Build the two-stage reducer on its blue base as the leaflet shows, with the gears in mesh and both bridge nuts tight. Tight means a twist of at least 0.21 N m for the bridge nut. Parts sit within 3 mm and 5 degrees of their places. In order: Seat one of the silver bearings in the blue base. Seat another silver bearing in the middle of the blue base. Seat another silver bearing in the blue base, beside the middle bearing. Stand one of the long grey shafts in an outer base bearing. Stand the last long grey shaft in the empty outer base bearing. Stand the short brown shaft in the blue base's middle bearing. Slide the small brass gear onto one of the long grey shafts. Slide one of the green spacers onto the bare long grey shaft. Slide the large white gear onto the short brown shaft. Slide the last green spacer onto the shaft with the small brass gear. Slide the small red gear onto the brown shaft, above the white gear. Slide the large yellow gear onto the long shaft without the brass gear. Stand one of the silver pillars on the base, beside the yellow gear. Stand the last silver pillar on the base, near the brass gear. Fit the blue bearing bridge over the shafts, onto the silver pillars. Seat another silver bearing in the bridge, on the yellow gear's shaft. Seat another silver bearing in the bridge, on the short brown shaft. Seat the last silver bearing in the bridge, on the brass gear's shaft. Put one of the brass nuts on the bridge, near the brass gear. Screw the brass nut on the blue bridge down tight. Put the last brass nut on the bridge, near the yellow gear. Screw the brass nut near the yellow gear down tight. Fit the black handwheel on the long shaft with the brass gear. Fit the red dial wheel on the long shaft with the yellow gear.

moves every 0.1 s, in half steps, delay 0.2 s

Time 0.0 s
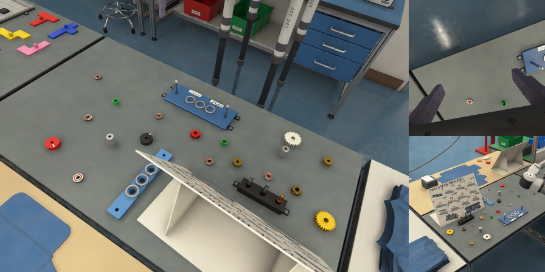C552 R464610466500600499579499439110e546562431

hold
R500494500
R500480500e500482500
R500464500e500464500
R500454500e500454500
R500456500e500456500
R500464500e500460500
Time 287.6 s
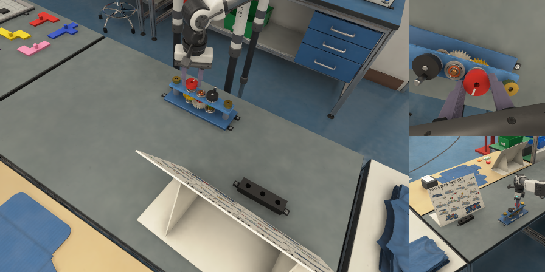C552 R503644414500600500400500501038e577556457

R500512500
R500510500
hold
hold
R500500500
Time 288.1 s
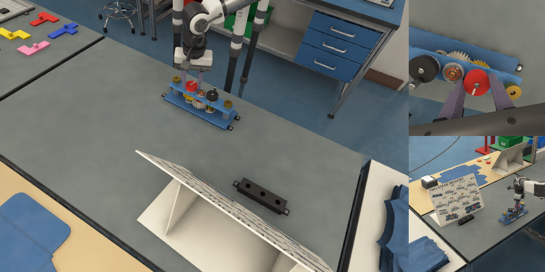C552 R503646414500600500400500501038e577557456

hold
hold
hold
R500500500500500500512
hold
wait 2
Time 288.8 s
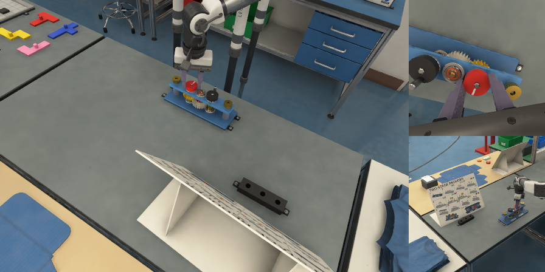C552 R503646414500600500400500501038e577557456

R500492500
R500472500
R502446500
R502418500
R498398500e504468528
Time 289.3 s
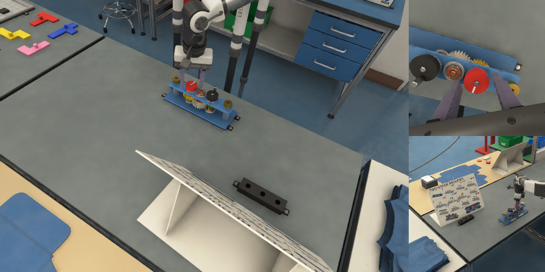C552 R503645414500600500400500501050e577555457

R500392502e510490526
R500402500e507490521
R500424500
R500450500
R500476500
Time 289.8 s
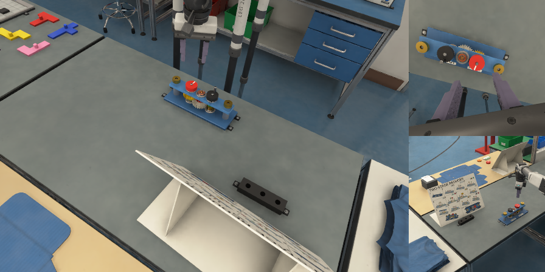C552 R503618414500600499400500501050e578548464

hold
hold
hold
hold
hold
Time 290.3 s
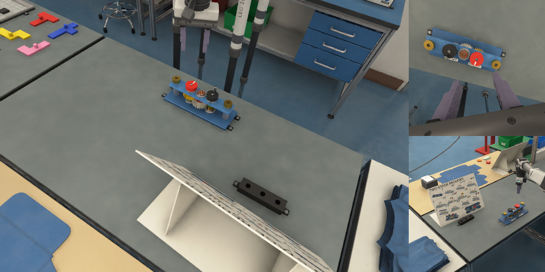C552 R503611414500600500400500501050e578545465

hold
hold
hold
hold
hold
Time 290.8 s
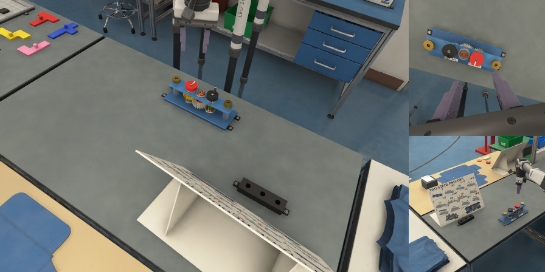C552 R503611414500600500400500501050e578546465

done
